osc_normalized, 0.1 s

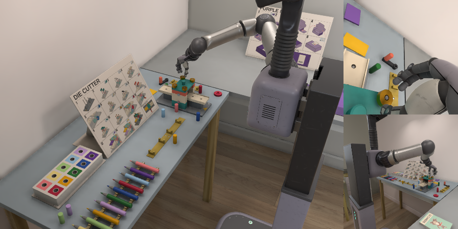R 532 -264 147, 1 0 -100, 86 -50 1, 32, tips 12 17 104, 20 62 105, 5 62 106, -8 34 55. Base. Camera -127 1102 1007, 38 -72 -59, -88 -47 0

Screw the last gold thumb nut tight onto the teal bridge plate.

[0.001, 0.000, -0.030, 0.000, 0.000, 0.000, 0.21, 0.000, 0.000, 0.000, 0.000, 0.000, 0.000, 0.000, 0.000, 0.000, 0.000, 0.000, 0.000, 0.000, 0.000, 0.000]
